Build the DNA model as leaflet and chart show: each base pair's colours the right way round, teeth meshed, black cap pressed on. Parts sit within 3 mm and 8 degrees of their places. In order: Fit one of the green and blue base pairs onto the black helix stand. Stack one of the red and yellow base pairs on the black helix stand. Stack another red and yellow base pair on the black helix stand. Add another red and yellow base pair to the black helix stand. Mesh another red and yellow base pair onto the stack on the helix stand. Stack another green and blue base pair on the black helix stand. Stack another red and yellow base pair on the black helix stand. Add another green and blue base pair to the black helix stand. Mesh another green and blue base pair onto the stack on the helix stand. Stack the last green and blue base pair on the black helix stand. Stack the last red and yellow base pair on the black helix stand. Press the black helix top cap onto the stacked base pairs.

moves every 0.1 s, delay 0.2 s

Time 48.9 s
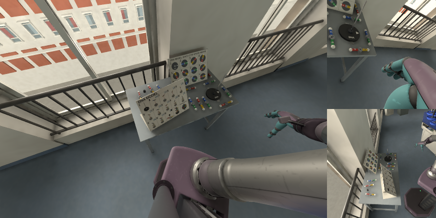C559 R635631303500600500536500593096t515488623i521606624m504606625r487607622l472604602e562529247

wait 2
Ri501500500r500489501l500498501
Ri502500500m501500500r500458494l502476507
Rm502500500r502436467l506446496
Rm502500500r503447447l507438468
Ri501500500r502475452l504460454
Rl502486464
Rr500500493
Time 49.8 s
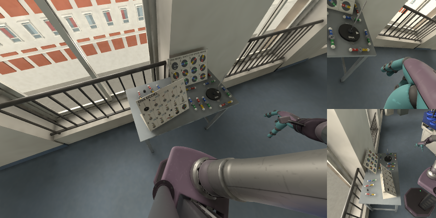C559 R635631303500600500536500593096t515488623i523606624m506606625r490540582l478542588e562529247

Rr500500498l501500497
R500497499l501500498
R500490499r500500499l501500498e499491500
R500481499e499482500
R499475500l500500498e500475500
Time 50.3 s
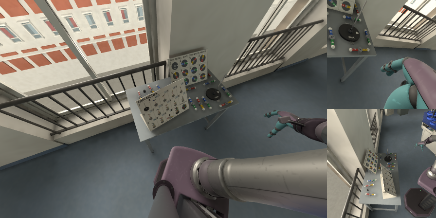C559 R635630302500600500536500593096t515488623i524605624m506606625r490540567l479538563e562528247

R499476500e502474500
R499482500e502480500
Rl500501499
R500497499
hold
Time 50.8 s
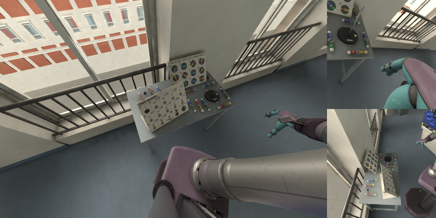C559 R635631303500600500536500593096t515488623i524605624m506606625r490540566l479538561e562528247

hold
B502500501
B508499505
B518498511
B529497518
B539497524
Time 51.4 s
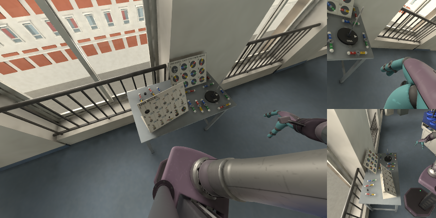C559 R635631303500600500536500593096t515488623i524605624m506606625r490540566l478539560e563529249

B547496528
B554496532
B559495536
B563495539
B565495540
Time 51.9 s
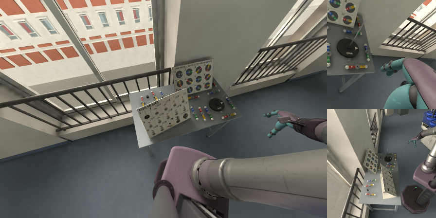C559 R635631303500600500536500593096t515488623i524605624m506606625r490540566l478539560e564529250

B567496541
B566496540
B564495539
B560495537
B554496534
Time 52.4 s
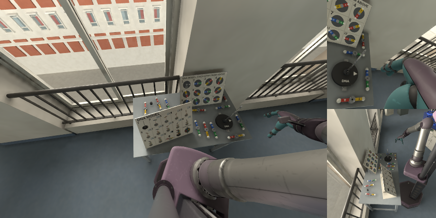C559 R635631302500600500536500593096t515488623i524605624m506606625r490540566l478539560e564529250

B547496529
B539496524
B531497519
B522498513
B511499507
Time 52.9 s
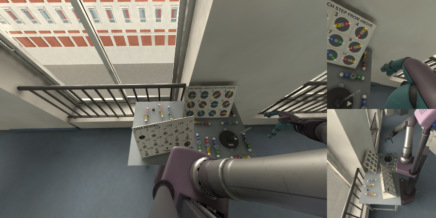C559 R635631302500600500536500593096t515488623i524605624m506606625r490540566l478539560e562529247

hold
hold
hold
hold
hold
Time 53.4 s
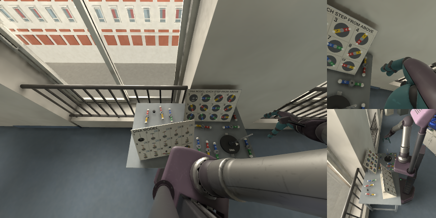C559 R635631302500600500536500593096t515488623i524605624m506606625r490540566l478539560e562529247

hold
hold
hold
R502509504500499500500t500511501i500485501m500488500
R505519509500498500500
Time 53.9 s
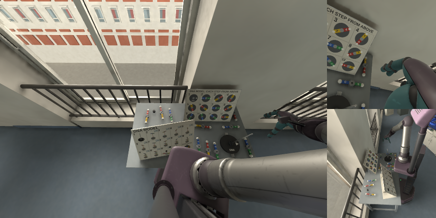C559 R635631303500600500536500593096t515488623i524605624m506606625r490540566l478539560e562529247

R509533516500496501500t500513501i500487500m500488500
R512544521501494501500t500512500i500490500m500488500
R514553525501493502500t500513500i500488500m500488500
R515557527501493501500t500512500i500488500m500488500
R515559528501493501500t500512500i500489500m500488500
